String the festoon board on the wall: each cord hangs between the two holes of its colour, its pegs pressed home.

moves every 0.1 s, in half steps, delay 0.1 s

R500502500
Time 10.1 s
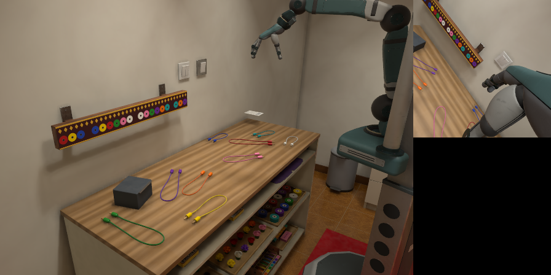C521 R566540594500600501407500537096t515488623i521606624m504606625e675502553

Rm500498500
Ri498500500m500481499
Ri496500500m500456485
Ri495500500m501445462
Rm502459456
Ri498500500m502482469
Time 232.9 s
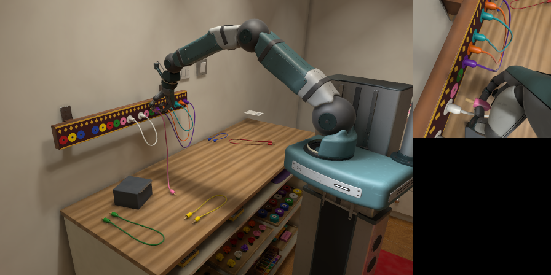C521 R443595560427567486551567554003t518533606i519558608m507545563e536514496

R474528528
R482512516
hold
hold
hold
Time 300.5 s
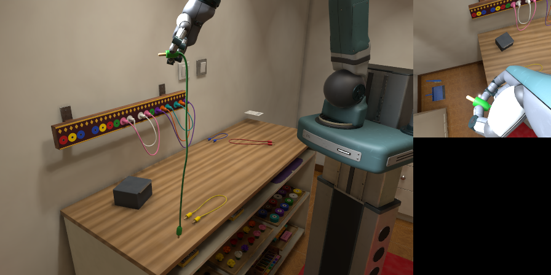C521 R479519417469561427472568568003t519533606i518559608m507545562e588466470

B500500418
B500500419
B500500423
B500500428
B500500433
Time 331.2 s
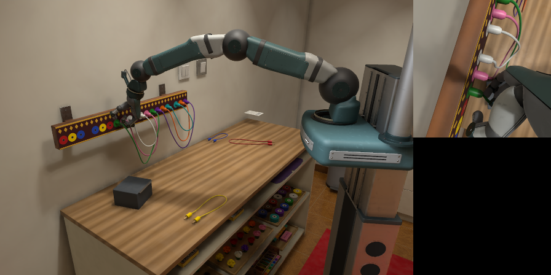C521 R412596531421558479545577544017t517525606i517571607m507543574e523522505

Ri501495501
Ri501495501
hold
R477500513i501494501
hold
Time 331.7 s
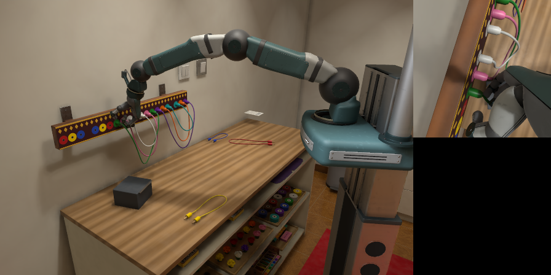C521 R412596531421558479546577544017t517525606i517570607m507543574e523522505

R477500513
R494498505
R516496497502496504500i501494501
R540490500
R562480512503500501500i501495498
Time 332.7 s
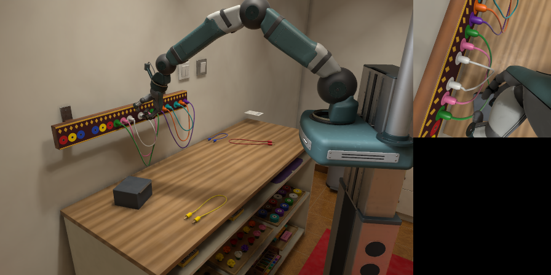C521 R436589538421558480543576549015t517525606i517567608m507543574e539495506

R623506574515488495500i500501500
R619514576515488495500
R617522577515490495500
R615528578517490494500
R613534581517490494500
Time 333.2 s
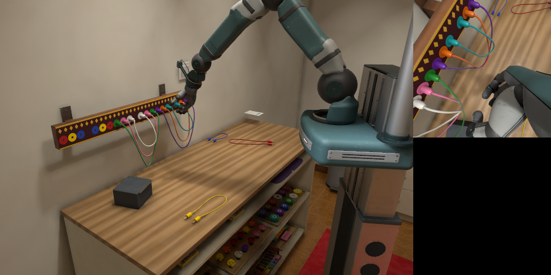C521 R468591557425563480539567563016t517525606i517569608m507543574e555483511

R611540582516492492500
R609544583516494492500
R607548584516494492500
R604552583515494490500
R603556584515496490500
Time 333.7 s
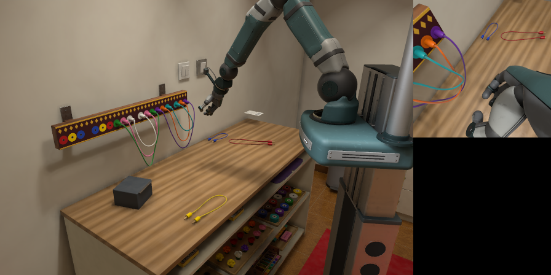C521 R497601577431570485538554575016t517525606i517569608m507543574e564483521

R603558584515496490500
R603558584514494489500
R603560584515494486500
R601560584514494487500
R601560584513494485500
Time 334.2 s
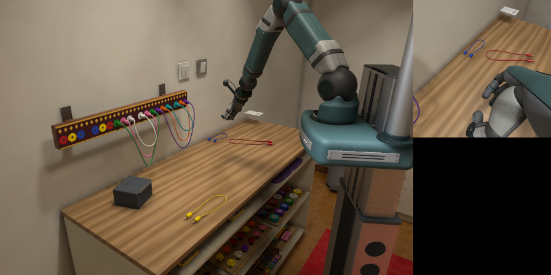C521 R526618601440580492538537585016t517525606i517569608m507543574e571494541

R600560583515494484500
R600558583515492484500
R600558583512492483500
R601558584511492481500
R600558583511490481500
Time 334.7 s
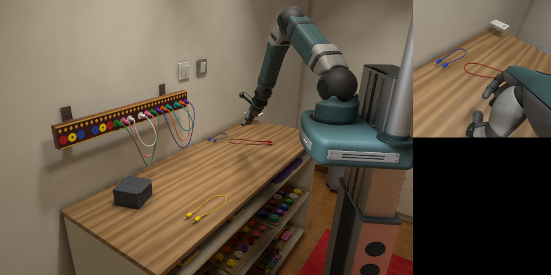C521 R549632621452588497537523590016t517525606i517569608m507543574e579505553

R600558583510488480500
R600558583510488480500
R598558584510488480500
R598560584510488480500
R597564582507488479500
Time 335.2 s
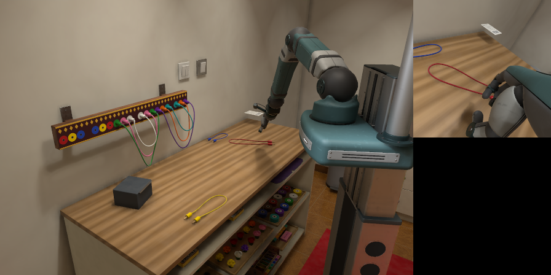C521 R578649645471596502529507595016t517525606i517569608m507543574e594528566

R587570574507488479500
R575576564507488481500
R553572545505492487500
R530562525504496494500
R512540510
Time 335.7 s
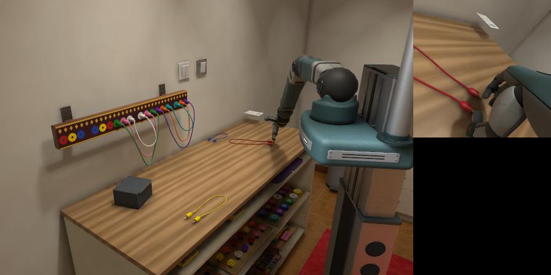C521 R597666661486599503520500598016t517525606i517569608m507543574e602551569

R504516503502500499500
hold
hold
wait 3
R500504500
hold
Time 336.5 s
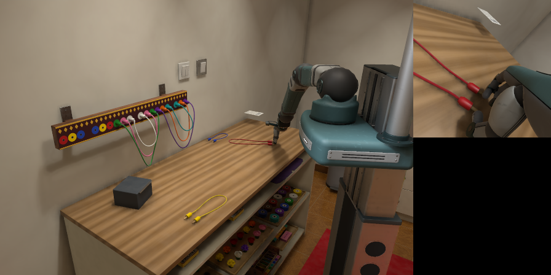C521 R599670662487599504520498598016t517525606i517569608m507543574e602557569

hold
hold
R504518500i500499499
R506534499t500507498i501493497m500500498
R494534501t500503500i500497500m499500500
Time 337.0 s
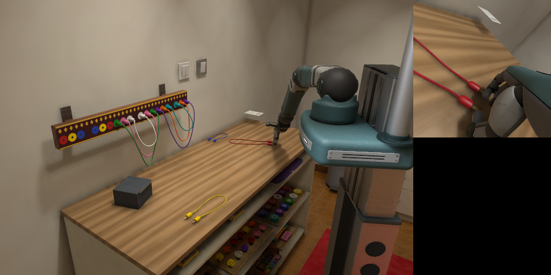C521 R599673662487599504520498598015t517525606i517568607m507543574e602559569

R478520504500496500500t501509497i502492497m500500499
R471508505t500499501i499501501m500500501
R475504503500496500500t501504499i501494498m500500499
R486502502t500496502i499504502m500500501
hold
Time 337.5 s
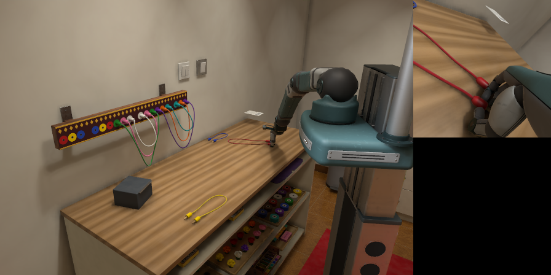C521 R594676663487599504517499599005t518532605i518561606m506543573e600565568

hold
hold
hold
hold
Rt500501500i500499500
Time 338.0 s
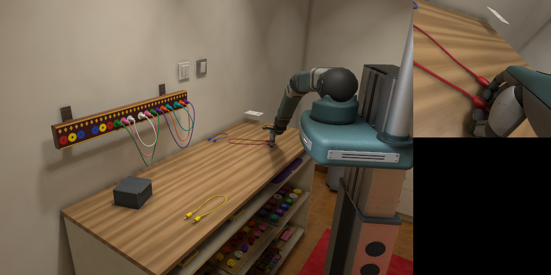C521 R594676663487599504517499599011t518528606i518566608m506543574e600565568

R498502501t500505500i500495500
R498504501
R498504501i501495500
Rt500502500i501495500
Rt500497500i500499500
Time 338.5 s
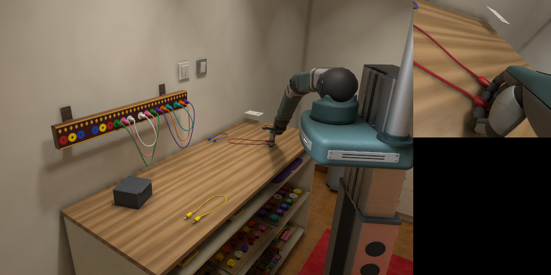C521 R594676663487599504517499599005t518532607i518561608m506543574e600565568

Rt500501498i500497498m500500498
Rt501507496i501494496m500500497
Rt501510495i502492495m500500497
Rm500500497
Rt501509496i501491496m500500497
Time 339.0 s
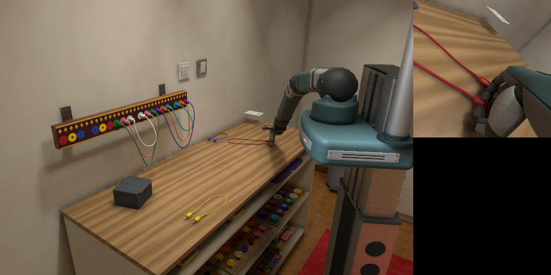C521 R594677663487599504517499599003t518533605i519559606m506543571e600565568

R500498500t501509497m500500497
R500474500m500500497
R500444500i502490496m500500497
R500412500
R500390500m500500497
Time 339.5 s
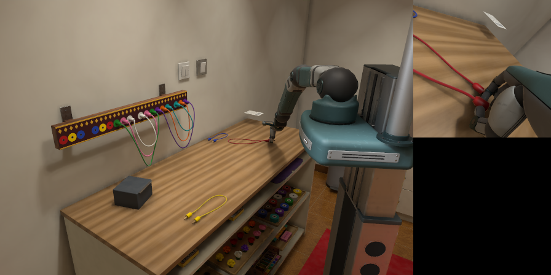C521 R594668663487599504517498599002t518534606i518559607m507543567e600558569

R500376500
R500370500
R500366500m500501498
R499366498
R498366501
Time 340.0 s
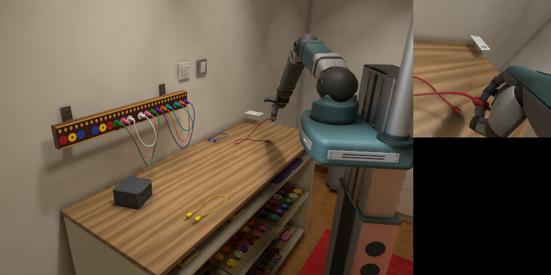C521 R594634663487599504517498598002t518534606i519559608m507544563e600528566

R498366501
R498368501
R500366500
R500368500
R497368499
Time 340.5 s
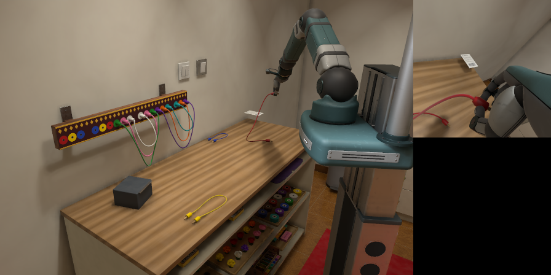C521 R594598663487599504517498599003t518534606i519559608m507544563e600505556

R493370495
R482374486500496500500
R459390466500492500500
R434412445500488500500
R413446426498486501500
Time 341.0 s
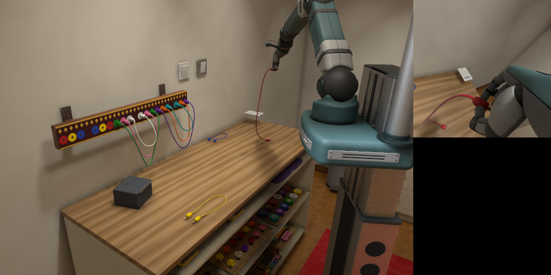C521 R588565658486599504513498599003t518534606i519559608m507544563e599490544

R400474417498482501500
R396492415498480501500
R394498414498478501500
R393496412500478500500
R392494410500478500500
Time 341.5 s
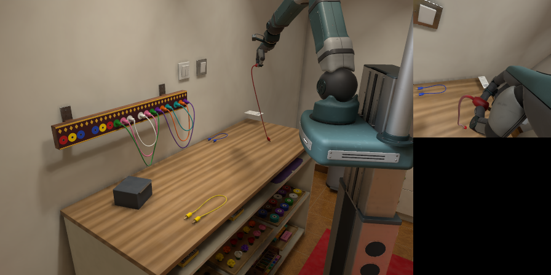C521 R562559636486599501496498600003t518534606i519559608m507544563e592477527

R392490410498476501500
R391488413498476501500
R391488413498476501500
R391490413498474501500
R390492411498474501500
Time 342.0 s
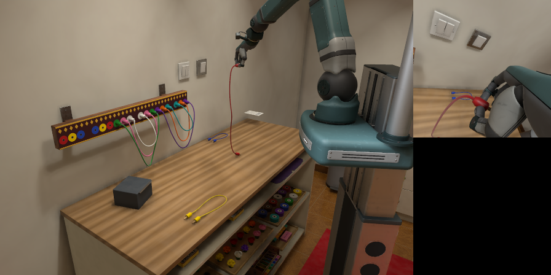C521 R532555610487599498472498596003t518534606i519559608m507544563e587471511

R390494411498472501500
R389494409500472500500
R389496409500472500500
R389496409498472501500
R389498409498472501500
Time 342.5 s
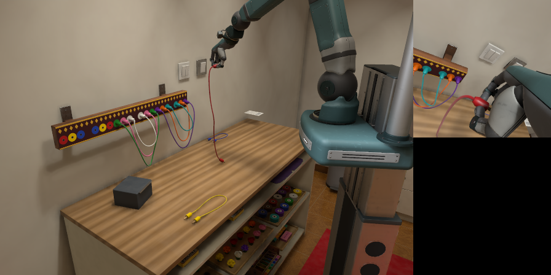C521 R508553589488599495451498587003t518534606i519559608m507544563e584469505

R389496409498474501500
R389492409499474503500
R396480413501474502500
R405470419500476500500
R426462438498484501500
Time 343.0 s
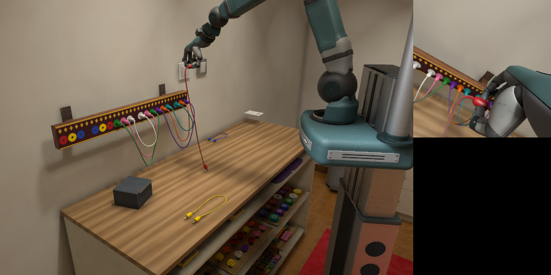C521 R481549567489599492431498573003t518534606i519559608m507544563e577470502

R449460458498490501500
R473474477
Rt502509496i501490494m500501500
hold
hold
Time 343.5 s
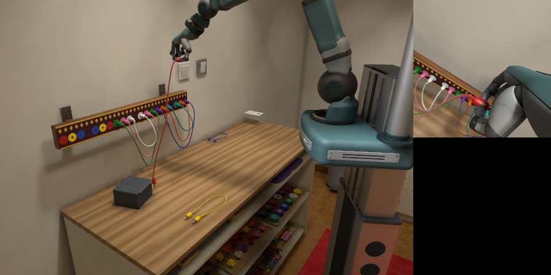C521 R473542559490599491427499568003t518534606i518558607m507545563e574471501

hold
R499502498
R499502498
R499502498
hold
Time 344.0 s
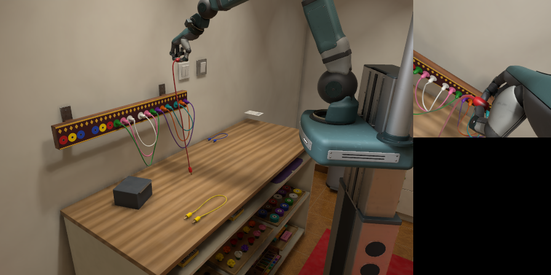C521 R472542559490599490427499568003t518533606i518558607m507545563e574471501

hold
hold
hold
R501504526500504500500
R504504549500508500500
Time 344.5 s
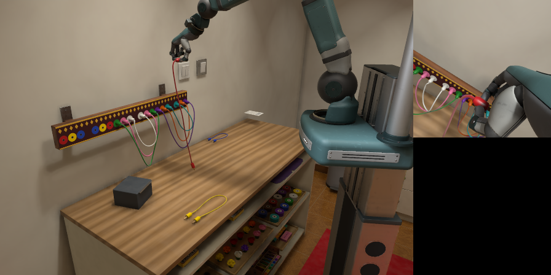C521 R472542559490599490427499568003t518533606i518558607m507545563e574471501

R504504558500510500500
R504502554501508502500
R502500532
R503502512
R504502503500500500500
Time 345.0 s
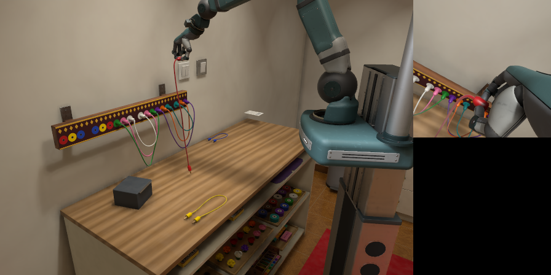C521 R473542571489599491431499573003t519533606i518558607m507545563e571473506

hold
hold
hold
R521518507500504500500
R546536518500508500500
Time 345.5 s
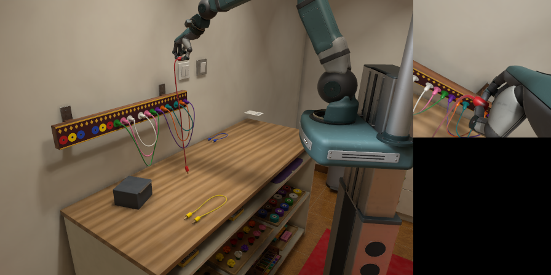C521 R473543571489599492432498573003t519533606i518558607m507545563e571473506

R579542531500514500500
R604538541500520500500
R623534547500522500500
R628532549500524500500
R622548550499524498500
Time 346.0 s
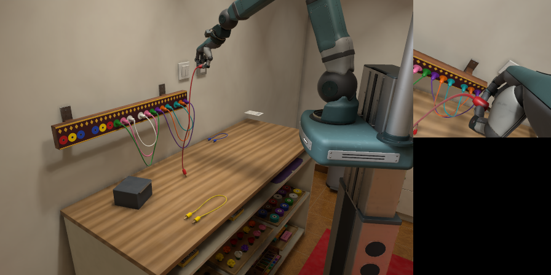C521 R498552581487599494444498583003t519533606i518558607m507545563e580470504

R614572547499524498500
R598596542499520498500
R585610532500518500500
R577620525502516499500
R572626521502514499500
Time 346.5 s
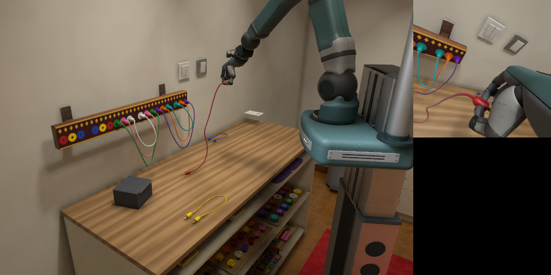C521 R524575590486599496462499592003t519533606i518558607m507545563e584470508

R565626520499514498500
R561630515499512498500
R554632511502510499500
R551632509502510499500
R549632510500510500500
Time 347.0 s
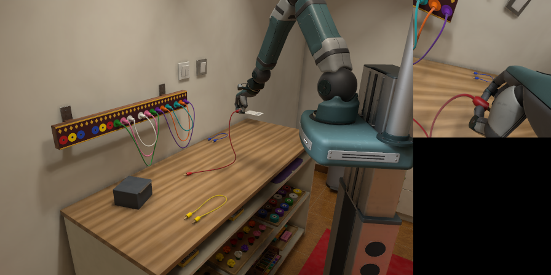C521 R540612594486599497473499596003t519533606i518558607m507545563e577484532

R548634508500512500500
R548634508500510500500
R548634508502510499500
R546632507503510501500
R544632508500510500500
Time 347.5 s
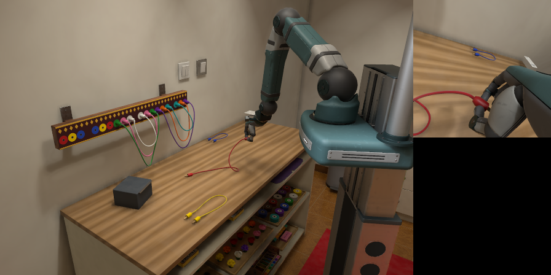C521 R552648596486599499482499598003t519533606i518558607m507545563e574511555

R539626508500510500500
R535616508502508499500
R527592505502506499500
R517564503
R510534502
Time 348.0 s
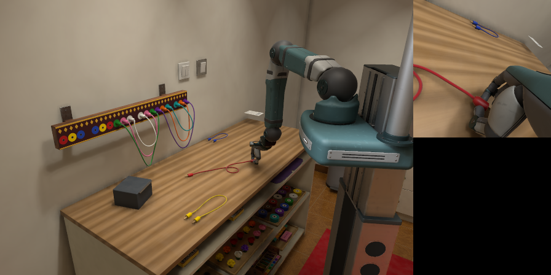C521 R560674598486599499488499599003t519533606i518558607m507545563e576534564

hold
hold
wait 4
R499502503
hold
hold
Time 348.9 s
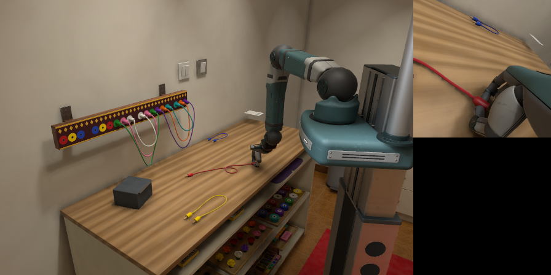C521 R561676598486599500489499599003t519533606i518558607m507545563e576538565

hold
Rt500505498i501495497
Rt500499500i500499500
Rt500498500i500502500
Rt500496500i500504500
Rt499492501i499509499m500499503
Rt499492501i499509499m500499506
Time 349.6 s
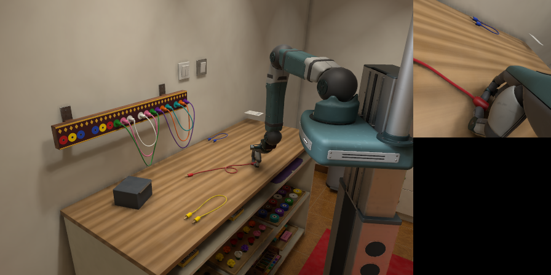C521 R560676598486599500489499599007t519531606i518561608m507545563e576538565

Rt499496500i499505500
Rt499500499m500500506
Rm500500505
Rm500499505
R500500500
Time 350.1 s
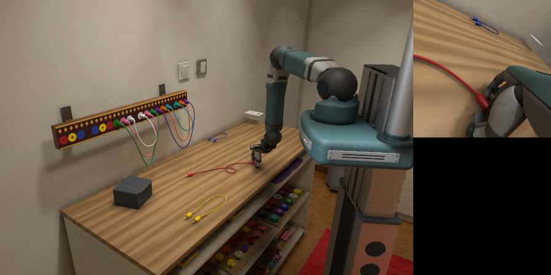C521 R560676598486599500489499599016t517525606i517569607m507544571e576538565

R500496500
R500494500
hold
hold
hold
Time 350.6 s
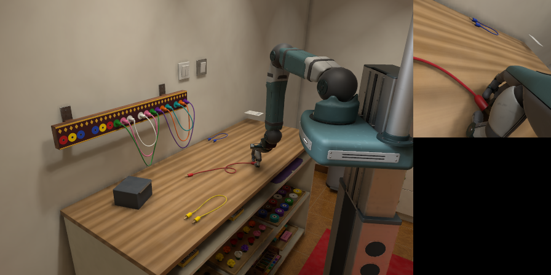C521 R560675598486599500489499599016t517525606i517569607m506543574e576537565

R503474501
R507442505503496496500
R518410514508488489500
R528392522511482481500
R538384533516474474500
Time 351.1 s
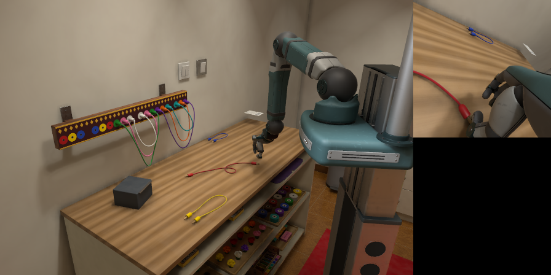C521 R563660601492600503483495598016t517525606i517569607m506543574e578526563

R547384542520468468500
R552384544520468464500
R552384544519468462500
R550384540519468462500
R551384542518470460500
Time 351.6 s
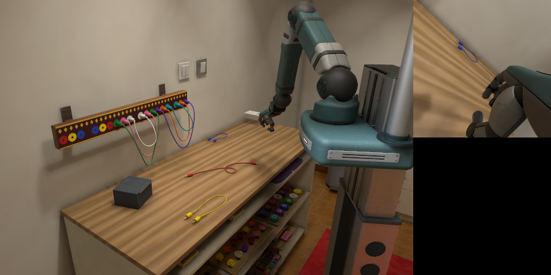C521 R577628612519596523453489588016t517525606i517569607m506543574e588499551

R554388543518470458500
R555388545518472458500
R555388545517472456500
R557388544518472454500
R556390542516474455500
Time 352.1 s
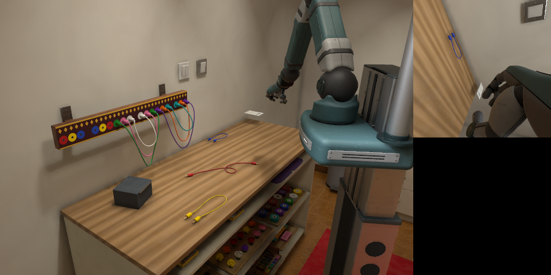C521 R591596624544577546429499570016t517525606i517569607m506543574e595482535

R553396541515478457500
R546410535511484468500
R535432527506492479500
R520462515502498490500
R509488505
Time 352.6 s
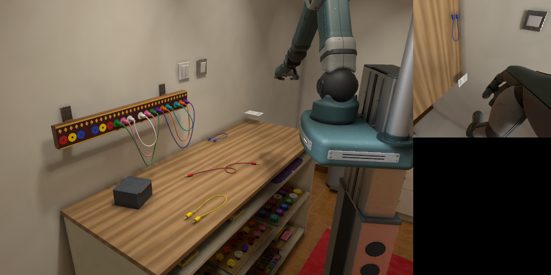C521 R603571634556557560421515560016t517525606i517569607m506543574e599474523

R503502501502500499500
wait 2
R500502500
hold
R500504500
R500514500e501510497
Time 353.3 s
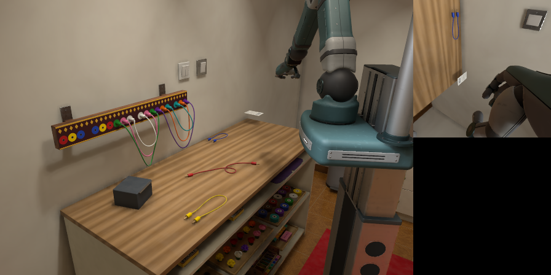C521 R604571634557556560421515560016t517525606i517569607m506543574e600474523

R500528500e501524497
R500540500e501536497
R500548500e500542500
R500554500e499544503
R500550500e500542500
